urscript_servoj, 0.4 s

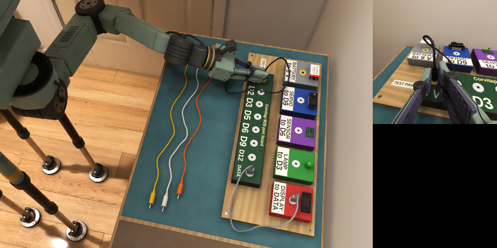R joints -94 79 80 127 142 55 -53, 773 241 924, 91 16 -37, 17 -98 1, 10. Torso joints 570. Base. Camera 712 -429 1786, -11 47 -88, 98 21 -1
servoj([-1.6465, 1.3836, 1.3973, 2.2235, 2.4745, 0.9520, -0.9229])
rq_move(233)
set_torso([0.570])
set_base([0.000, 0.000, 0.0000])

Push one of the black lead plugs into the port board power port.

servoj([-1.6285, 1.3923, 1.4198, 2.1983, 2.4395, 0.9747, -0.9130])
rq_move(255)
